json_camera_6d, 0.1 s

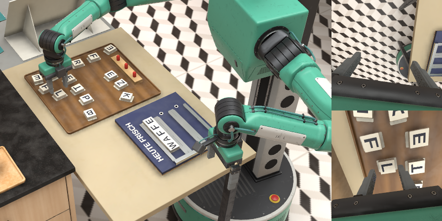R -396 -87 2039, -4 72 69, 77 -42 48, 49. L 153 163 1525, -3 72 69, -40 -64 65, 110. Base. Camera 1421, 4 -72 -69
{"right": {"position": [-0.396, -0.087, 2.039], "rotation": [-0.636, -0.548, 0.543, 0.771, -0.419, 0.480], "gripper": 0.049}, "left": {"position": [0.153, 0.163, 1.525], "rotation": [-0.915, 0.260, -0.310, -0.403, -0.644, 0.650], "gripper": 0.110}, "base": [0.000, 0.000, 0.000]}

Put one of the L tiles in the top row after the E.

{"right": {"position": [-0.396, -0.083, 2.043], "rotation": [-0.635, -0.549, 0.544, 0.772, -0.419, 0.478], "gripper": 0.049}, "left": {"position": [0.153, 0.162, 1.525], "rotation": [-0.915, 0.260, -0.310, -0.403, -0.644, 0.650], "gripper": 0.110}, "base": [0.000, 0.000, 0.000]}
